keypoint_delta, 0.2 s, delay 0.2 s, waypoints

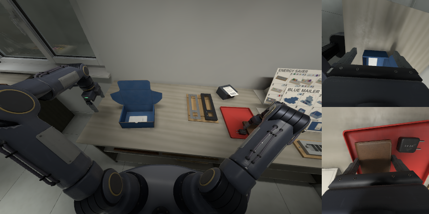R 661 694 379, 0 100 0, -100 0 8, 94. L -385 499 450, 0 100 2, -2 -2 100, 110. Base. Head 0 50. Camera 1514, 0 77 64, 100 0 0

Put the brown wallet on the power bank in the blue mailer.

R500484500485500501516500498 L501500500498500500500499500 B500500500 E504498
